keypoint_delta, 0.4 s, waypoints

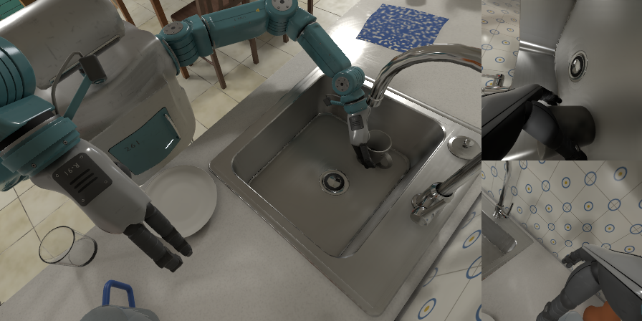R -159 313 102, 0 100 0, 70 0 -71, 96, tips 15 -12 123, 21 106 124, 4 106 125. L 291 728 433, 53 84 -11, 21 -1 98, 96, tips 15 11 123, 21 -105 125, 4 -105 125. Camera 1520, -12 86 50, 99 14 0

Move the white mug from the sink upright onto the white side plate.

R500500500 L500500501499500486502498510t500492501i500509501m500509500
